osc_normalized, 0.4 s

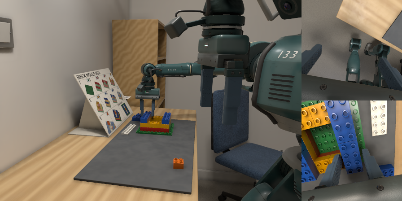R 422 -497 73, 1 2 -100, 97 -23 0, 40. L 350 226 272, 0 0 -100, 0 -100 0, 110. Base. Camera 499 632 368, -8 -98 -20, -100 8 2

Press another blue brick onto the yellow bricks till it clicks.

[0.002, -0.039, 0.140, -0.030, 0.033, -0.176, 0.27, 0.000, 0.000, 0.000, 0.000, 0.000, 0.000, -1.00, 0.000, 0.000, 0.000]
